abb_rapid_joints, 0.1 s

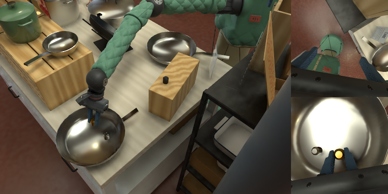R joints -57 124 26 46 129 -53 0, 887 -946 62, 38 -17 -91, -41 -91 0, 25. L joints 125 22 -76 115 -49 98 -79, 438 -86 385, 0 0 -100, 0 -100 0, 110. Torso joints 578. Camera 1481 -691 950, -64 -2 -77, -2 100 -1
T_ROB_R: MoveAbsJ [-57.4,124.3,25.7,46.3,128.6,-53.0,0.3], vmax, fine, tool0;
T_ROB_R: g_MoveTo 24.7;
T_ROB_L: MoveAbsJ [124.8,21.6,-75.6,114.9,-49.1,98.4,-79.2], vmax, fine, tool0;
T_ROB_L: g_MoveTo 110.0;
Set_torso [578.1];

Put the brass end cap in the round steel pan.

T_ROB_R: MoveAbsJ [-60.1,124.5,25.1,45.5,131.0,-50.6,-1.0], vmax, fine, tool0;
T_ROB_R: g_MoveTo 0.0;
T_ROB_L: MoveAbsJ [124.8,21.6,-75.5,114.9,-49.1,98.4,-79.2], vmax, fine, tool0;
